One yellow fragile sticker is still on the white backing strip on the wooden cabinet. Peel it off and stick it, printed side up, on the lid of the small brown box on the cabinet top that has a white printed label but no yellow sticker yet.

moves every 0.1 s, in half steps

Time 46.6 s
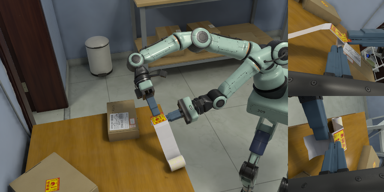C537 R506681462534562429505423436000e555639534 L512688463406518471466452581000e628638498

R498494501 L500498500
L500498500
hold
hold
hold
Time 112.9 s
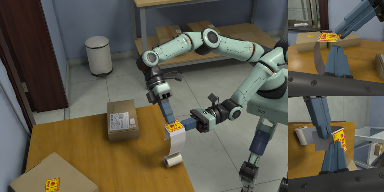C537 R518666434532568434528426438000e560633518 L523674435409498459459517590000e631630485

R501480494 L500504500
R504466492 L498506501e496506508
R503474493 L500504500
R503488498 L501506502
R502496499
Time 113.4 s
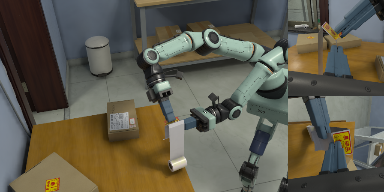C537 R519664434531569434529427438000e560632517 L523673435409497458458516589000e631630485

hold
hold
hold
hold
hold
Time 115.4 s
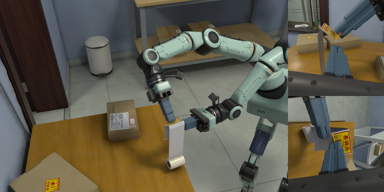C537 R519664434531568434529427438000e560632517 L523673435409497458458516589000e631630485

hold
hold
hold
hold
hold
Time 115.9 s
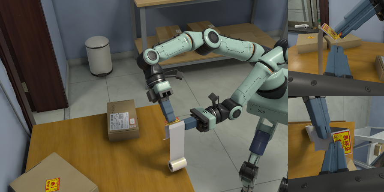C537 R519664434531568434529427438000e560632517 L523673435409497458458516589000e631630485

hold
hold
hold
hold
hold
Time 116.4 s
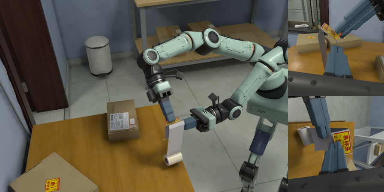C537 R519664434531568434529427438000e560632517 L523673435409497458458516589000e631630485

hold
hold
hold
hold
hold
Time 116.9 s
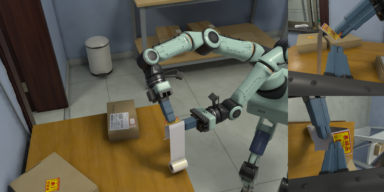C537 R519664434531568434529427438000e560632517 L523673435409497458458516589000e631630485

hold
hold
hold
hold
hold
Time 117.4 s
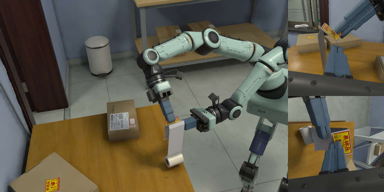C537 R519664434531568434529427438000e560632517 L523673435409497458458516589000e631630485

hold
hold
hold
hold
hold
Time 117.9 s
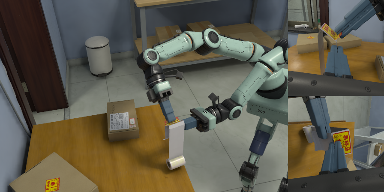C537 R519664434531568434529427438000e560632517 L523673435409497458458516589000e631630485

hold
hold
hold
hold
hold
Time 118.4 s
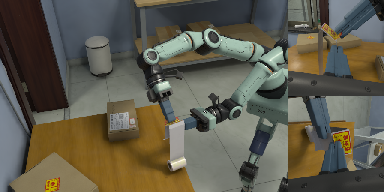C537 R519664434531568434529427438000e560632517 L523673435409497458459516589000e631630485

hold
hold
hold
hold
hold
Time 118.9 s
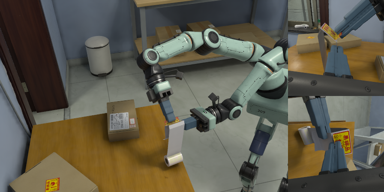C537 R519664434531568434529427438000e560632517 L523673435409497458458516589000e631630485

hold
hold
hold
hold
hold
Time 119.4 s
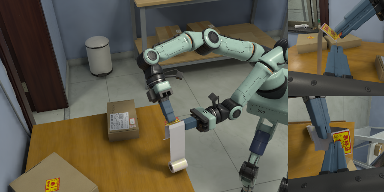C537 R519664434531568434529427438000e560632517 L523673435409497458458516589000e631630485

hold
hold
hold
hold
hold
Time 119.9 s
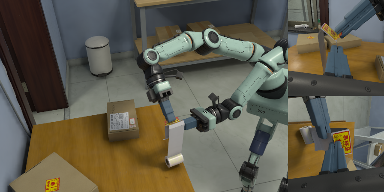C537 R519664434531568434529427438000e560632517 L523673435409497458458516589000e631630485

hold
hold
hold
hold
hold
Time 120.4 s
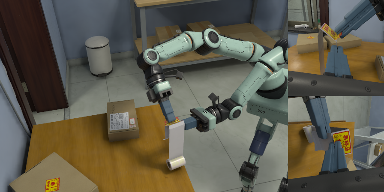C537 R519664434531568434529427438000e560632517 L523673435409497458458516589000e631630485

hold
hold
hold
hold
hold
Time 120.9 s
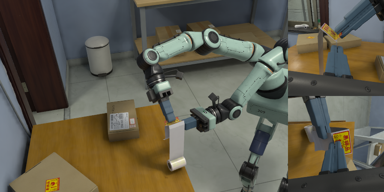C537 R519664434531568434529427438000e560632517 L523673435409497458458516589000e631630485

hold
hold
hold
hold
hold
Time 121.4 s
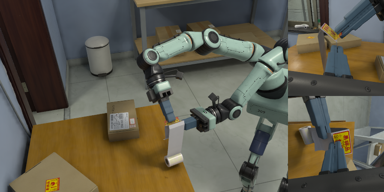C537 R519664434531568434529427438000e560632517 L523673435409497458458516589000e631630485

hold
hold
hold
hold
hold
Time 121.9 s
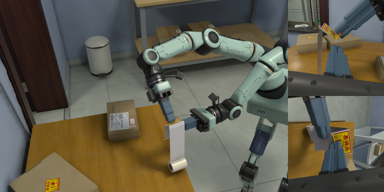C537 R519664434531568434529427438000e560632517 L523673435409497458458516589000e631630485

hold
hold
hold
hold
hold
